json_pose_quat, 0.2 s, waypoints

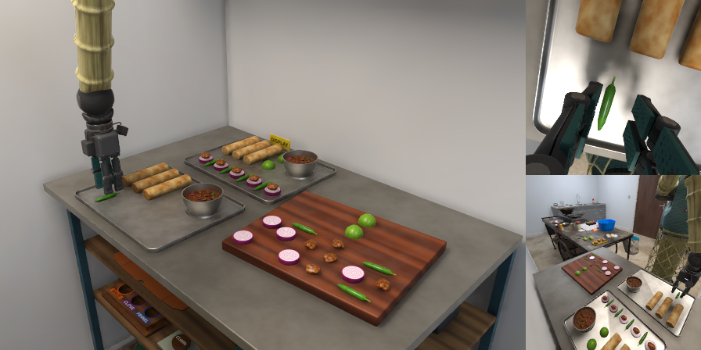R 670 103 52, 0 0 -100, -26 -97 0, 35. Base. Camera -115 -866 639, 76 48 -43, 53 -85 0
{"arm": {"position": [0.670, 0.103, 0.052], "rotation": [0.001, 0.992, -0.130, 0.001], "gripper": 0.035}, "base": [0.000, 0.000, 0.000]}

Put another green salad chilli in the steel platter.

{"arm": {"position": [0.672, 0.069, 0.080], "rotation": [0.001, 0.988, -0.152, 0.001], "gripper": 0.036}}
